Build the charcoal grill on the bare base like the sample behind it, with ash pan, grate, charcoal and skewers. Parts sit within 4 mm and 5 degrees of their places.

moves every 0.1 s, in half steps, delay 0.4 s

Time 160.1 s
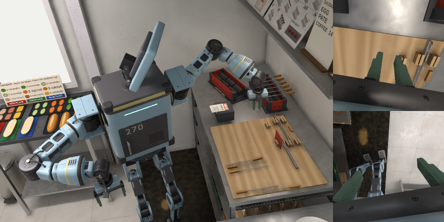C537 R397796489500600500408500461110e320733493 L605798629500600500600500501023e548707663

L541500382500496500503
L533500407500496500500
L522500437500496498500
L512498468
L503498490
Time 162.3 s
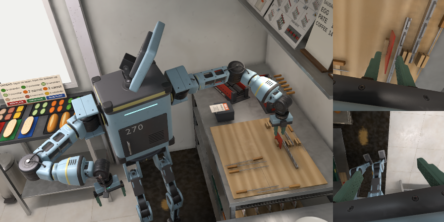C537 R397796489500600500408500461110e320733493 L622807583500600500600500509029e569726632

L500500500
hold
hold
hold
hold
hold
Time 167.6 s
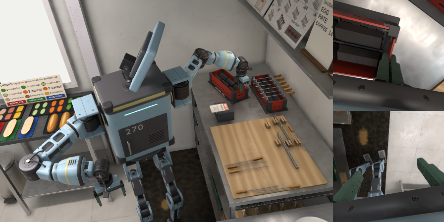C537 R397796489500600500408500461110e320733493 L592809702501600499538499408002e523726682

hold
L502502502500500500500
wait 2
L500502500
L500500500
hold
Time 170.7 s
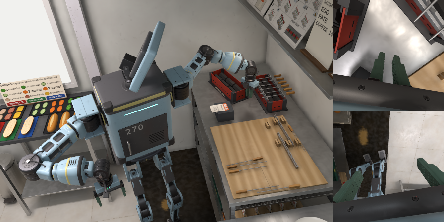C537 R397796489500600500408500461110e320733493 L603804675500600500561500421017e530718678

L551508377500462500503
L551508377500462498500
L549506375500462498500
L549506375500464498500
L551506375500464500504
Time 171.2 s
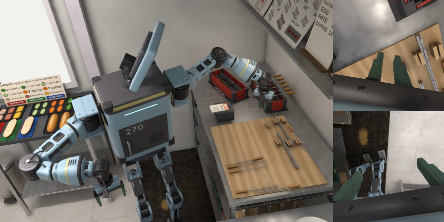C537 R397796489500600500408500461110e320733493 L615805641500600500584500446024e547717665

L551506377500462500500
L549506377500462498500
L547506379500464498500
L544506386500468498500
L535504409500474498500e518522391
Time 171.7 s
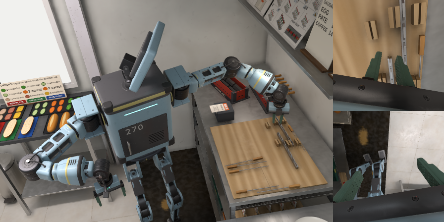C537 R397796489500600500408500461110e320733493 L630807604500600500598500482028e566725638

L524502438500482498503e509516416
L516498470500490498500
hold
hold
hold
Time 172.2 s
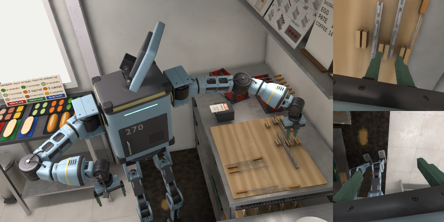C537 R397796488500600500408500461110e320733493 L639809579500600500600500507028e572732614

hold
hold
L498488518
L495478543
L492484578
L489500602500502500500
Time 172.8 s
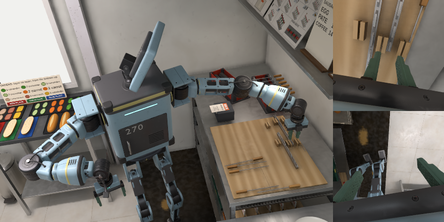C537 R397796489500600500408500461110e320733493 L640809577500600500600500510031e572733608

L490518612
L491534604
L492550582
L495562557
L498560531500502500500
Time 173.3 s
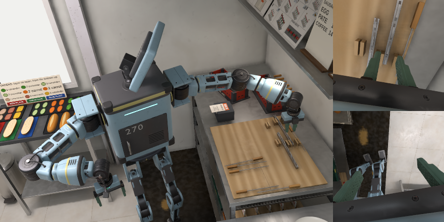C537 R397796489500600500408500461110e320733493 L639807595501600500600499509031e570729626

L500548512500502500469
L500526502
L500510500
hold
hold
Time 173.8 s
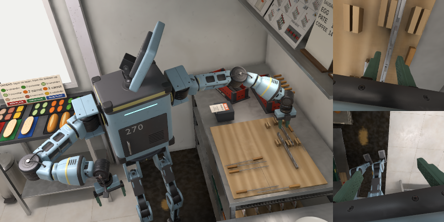C537 R397796489500600500408500461110e320733493 L637820611500600500600500509031e570731628

hold
L500482500
L500460500
L498436500
L498424498
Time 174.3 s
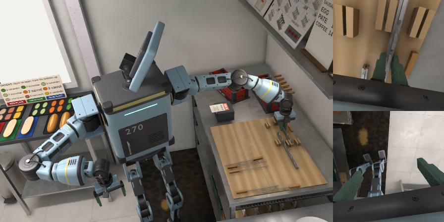C537 R397796489500600500408500461110e320733493 L637823611500600500600500508012e570733626

L500420498
L500424500
L500440500500498502500
L500458500
L500478498
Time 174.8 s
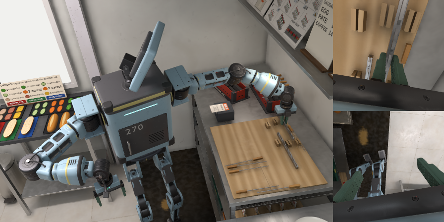C537 R397796489500600500408500461110e320733493 L637807611501600500600499508012e568726635

hold
hold
L500500500
B500500501
B501503508
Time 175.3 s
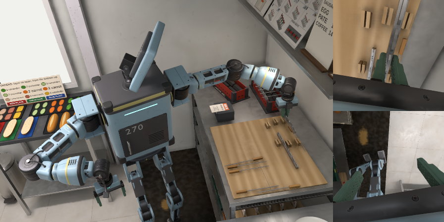C537 R397796489500600500408500461110e320733493 L637797611500600500600500509012e567724637

B502508522
B503514539
B503519553
L502502504498500500500 B504523562
L500500502 B505526569
B505526571
B504525569
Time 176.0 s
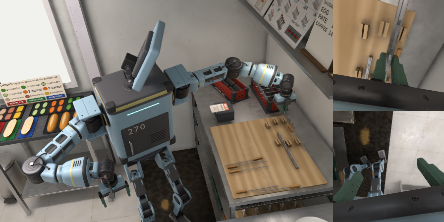C537 R409796487500600500411500454110e335733483 L638797629500600501599500517012e566724652

B504523562
B503519552
B503514539
B502508524
hold
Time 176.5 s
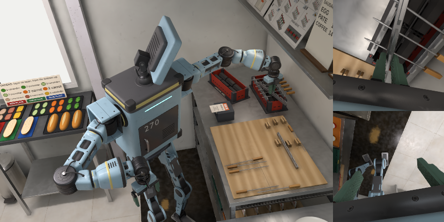C537 R444796488500600500424500435110e369733469 L635797678500600500592500539012e559724682

hold
hold
hold
hold
L487488508500502500500
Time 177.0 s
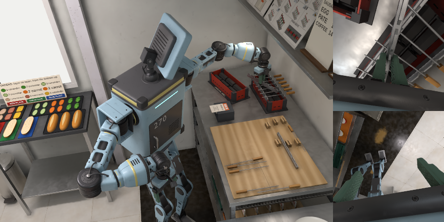C537 R462796492500600500433500426110e390733463 L628797705500600500587500550012e552724699

L465478516500504500500
L439482533498506499500
L418494545498508499500
L403506553497510501500
L399514554499512502500
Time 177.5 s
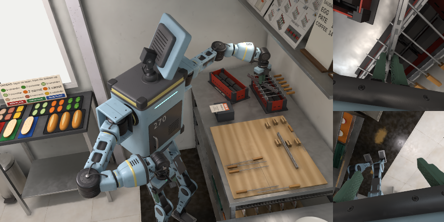C537 R462796492500600500433500426110e390733463 L626795705500600500587500549012e549722702

L404520551499510502500e421482536
L414524546498508499500
L440530531498506499500
L467530519499504502500
L487518506
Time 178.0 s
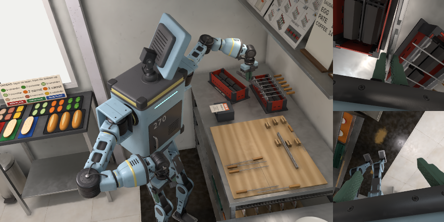C537 R461796492500600500433500426110e390733463 L605796717500600499591500542012e532715712

hold
hold
hold
hold
L501500523
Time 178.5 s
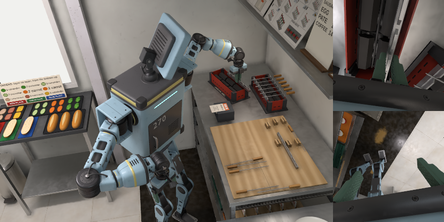C537 R461796492500600500433500426110e390733463 L591802724500600498593501537012e522714716

L499502550
L496504570503500499500
L496504572
L497508556502500501500
L498512531
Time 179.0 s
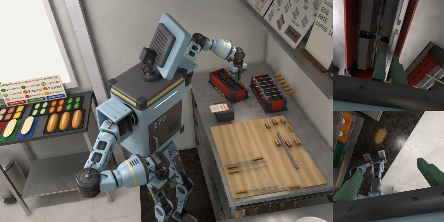C537 R461796492500600500433500426110e390733463 L591802728500600498593501538012e523715716

L500516513
L501518504
L500512500502500501500
L500510500
hold
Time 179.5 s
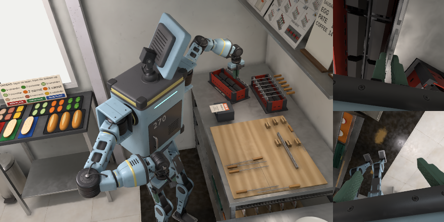C537 R461796492500600500433500426110e390733463 L591805741500600499593500538012e525719715

hold
hold
L498508499
L496506499
hold
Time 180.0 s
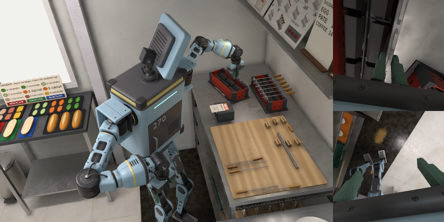C537 R461796492500600500433500426110e390733463 L591806741500600500593500538012e526719715

L496506499
hold
L499506502
L503506503
L505506504
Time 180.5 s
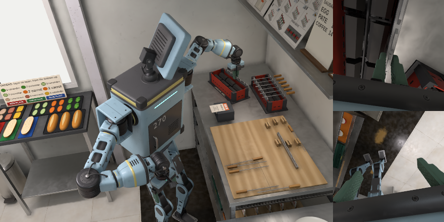C537 R461796492500600500433500426110e390733463 L591806741500600500593500538012e525719715

L506506500
hold
L503506497
hold
L501508496
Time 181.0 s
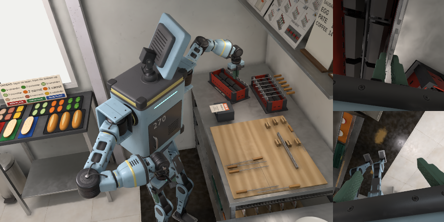C537 R461796492500600500433500426110e390733463 L591806742500600500593500538012e526720715

L499508497
L499510497
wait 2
L497506497
L496504494
L493504496
L493504496
L495506496
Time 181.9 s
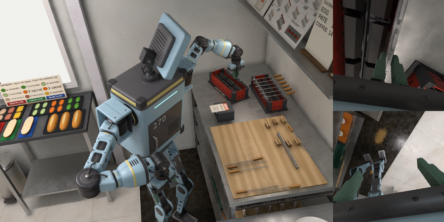C537 R461796492500600500433500426110e390733463 L591806742500600500593500538012e525719715

L497508497
L499510497
hold
hold
L500508500
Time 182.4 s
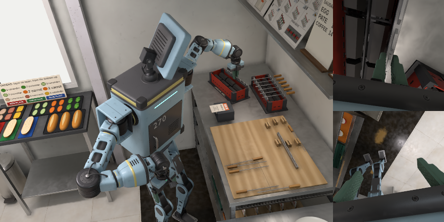C537 R461796492500600500433500426110e390733463 L591806741501600500593499538012e525719715

L504506501
L506506502
L508504502
L508504502
L508506502
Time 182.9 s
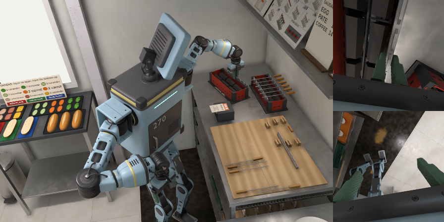C537 R461796492500600500433500426110e390733463 L591806741500600500593500538012e525719715

L506506502
L504508501
hold
hold
L504504499
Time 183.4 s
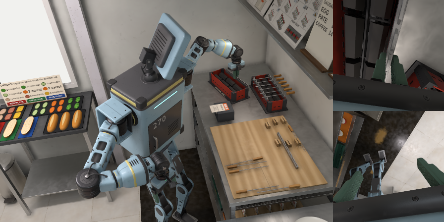C537 R461796492500600500433500426110e390733463 L591806742499600499593501538012e527720714

L504498501
L499498502
L497498503
L497500503
L497504501
L500506500
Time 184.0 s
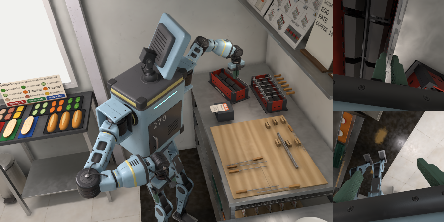C537 R461796492500600500433500426110e390733463 L591806742499600499593501538012e526719715

L500508500
hold
hold
L500504500
L498500499
